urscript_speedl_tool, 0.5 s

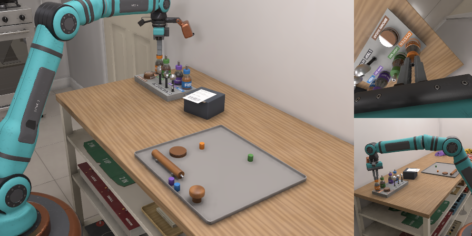R -79 551 1819, 0 100 0, 2 0 100, 8. Base. Camera 680, 0 44 90, 100 0 0

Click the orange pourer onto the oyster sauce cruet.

speedl(in_tool([0.001, -0.001, 0.010, 0.00, 0.00, 0.00]), a=5)
rq_move(203)
set_base([0.000, 0.000, 0.000])
